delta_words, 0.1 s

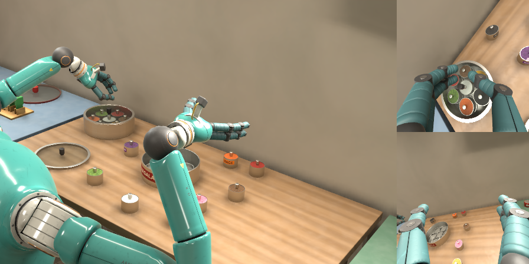R 77 533 1239, 53 7 84, 82 22 -53, 126, tips 0 -75 146, 12 74 147, -12 74 147. L -276 766 1934, 65 67 37, 3 46 -89, 18, tips 0 18 146, 12 -17 147, -12 -17 147. Base. Camera 935, 2 42 91, 100 -6 0

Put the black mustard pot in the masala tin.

R left 1 away 1 L left 1 close 1t500500500i500500500m500500500 B519468494
